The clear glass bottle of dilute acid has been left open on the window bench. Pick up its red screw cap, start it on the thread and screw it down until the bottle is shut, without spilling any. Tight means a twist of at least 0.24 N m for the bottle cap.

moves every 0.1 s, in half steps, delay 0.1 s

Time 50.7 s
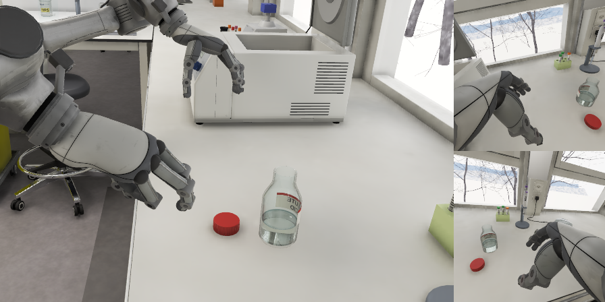C526 R486577371528588538591489459066t512509634i526591636m507592635r489543571e414559285 L501571468517590459404504471095t510505634i525393636m506393635r489392631e438548560

R529544553504528515500i500501500e640548565 L505524491482494495500
R533542565499528518500e653540587 L508526489481494493500
R532536569495530519500e639506599 L505526491481494493500
R530530569491530521500e618486602 L503526492479494493500e495522503
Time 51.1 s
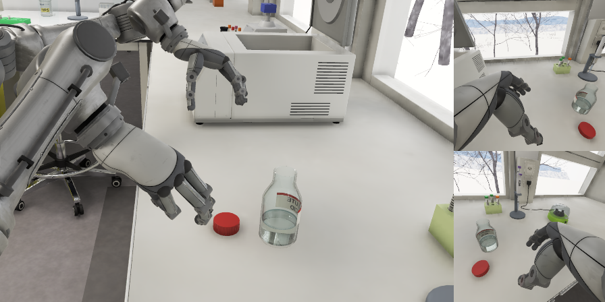C526 R493587383525590535580501440067t512509634i526592636m507592635r490543571e441565297 L503577465522583449406504466095t510505634i525393636m506393635r489392631e437554562

R528524569489528521500e602474604 L503526492479494493500e497540506
R529520567487526520500e586458604 L503526490481494493500e499554504
R529518563485526520500e568438599 L506528489481494493500
R529518561485526520500e556430601 L506528489481492493500
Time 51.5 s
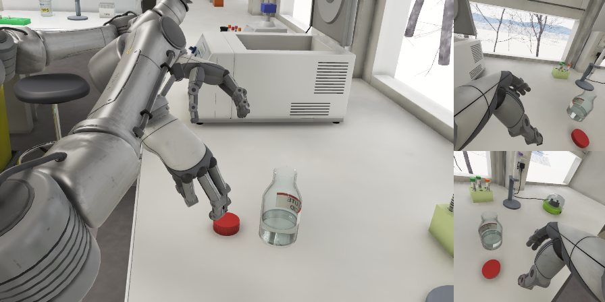C526 R500593398516596522565507424067t512509634i526592636m507592635r490543571e464559320 L505583462529573438408503461095t510505634i525393636m506393635r489392631e437563563

R530518559483524518500e546434602 L504528488481492493500
R528518555484524516500e537446603 L504526486481494493500
R526516546484522514500e529462593 L506524489483494493500
R523516536486518512500e521476578 L503518490486494496500
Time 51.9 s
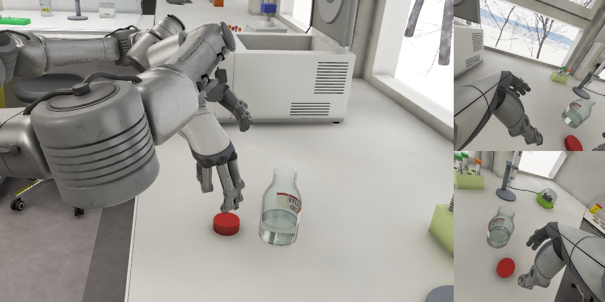C526 R506598410506600507548504412067t512509634i526592636m507592635r490543571e475544343 L507588460535562430410501456095t510505634i525393636m506393635r489392631e436572563

R517514525491512509500e514486559 L501514492490496497500
R510512514493508505500e508494540 L499508494492498497500
R503506505 L499502496
L498500498
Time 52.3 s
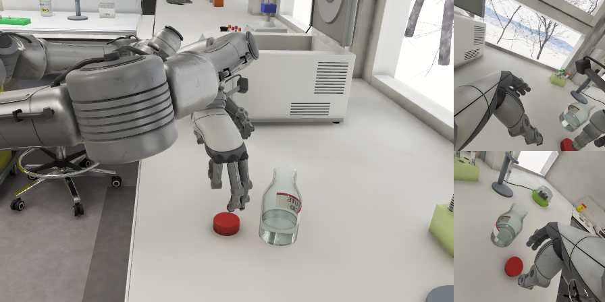C526 R510601414500600500539500408067t512509634i526592636m507592635r490543571e478540356 L508591458538556426411500454095t510505634i525393636m506393635r489392631e436579563

hold
hold
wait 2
R496498499
L496496497
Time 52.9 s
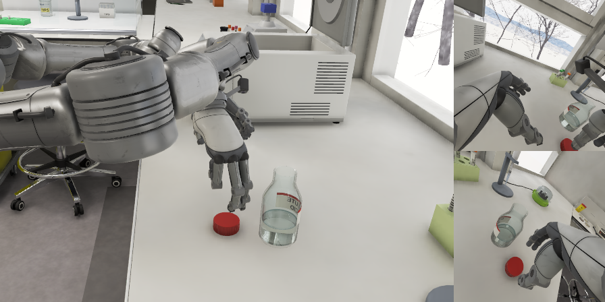C526 R510601414500600500540500408067t512509634i526592636m507592635r490543571e478540356 L508591458538556426411500454095t510505634i525393636m506393635r489392631e435579563

hold
hold
R496502499
R498520500e501500504
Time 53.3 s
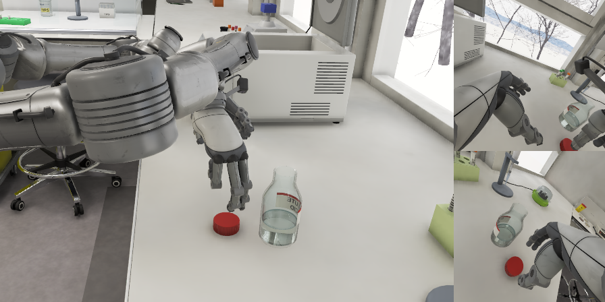C526 R510601414500600500540500408067t512509634i526592636m507592635r490543571e478540356 L508591458538556426411500454095t510505634i525393636m506393635r489392631e436579563

R498542500e502498510
R500554500e503498519
R500560502e503496521
R498548500e501490520
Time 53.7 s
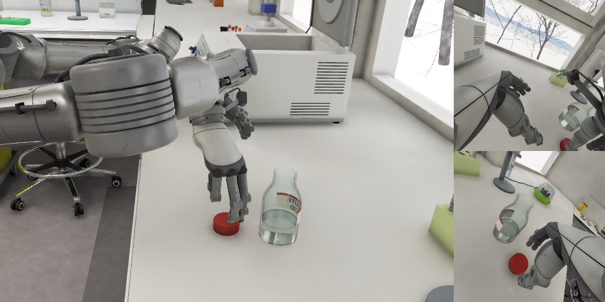C526 R510609415500600500540500408067t512509634i526592636m507592635r490543571e478540358 L508591458538556426411500454095t510505634i525393636m506393635r489392631e436579563

R498530498e500488516
R498514500e501494510
hold
hold
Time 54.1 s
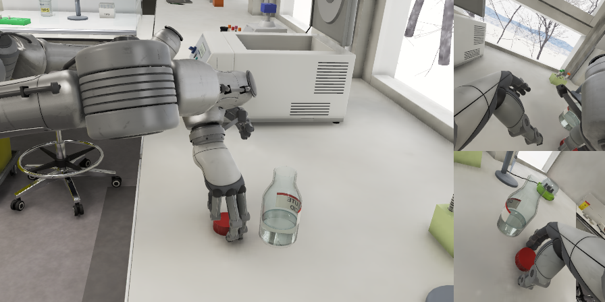C526 R510617415500600500540500408067t512509634i526592636m507592635r490543571e478537361 L508591458538556426411500454095t510505634i525393636m506393635r489392631e436579563

hold
Rt500501500i500499500m500498500
Rt501504500i500495500m500495500
Rt501508500i500492500m500491500
Rt502510500i500490500m500490500
Rt502509500i500495500m500495500
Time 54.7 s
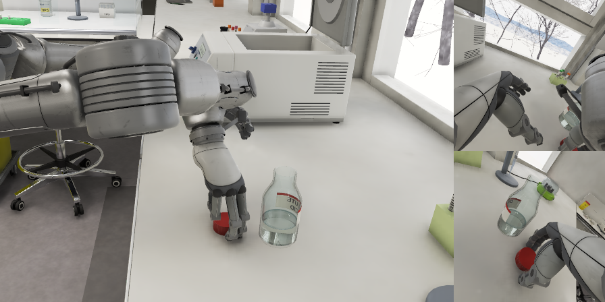C526 R510617415500600500540500408059t512513634i526588636m507588635r490543571e478537361 L508591458538556426411500454095t510505634i525393636m506393635r489392631e436579563

Rt501503500i500495500m500495500
Rt500503500i500497500
Rt500504499i500496499m500497499
Rt501516497i499493499m500493498r499500497
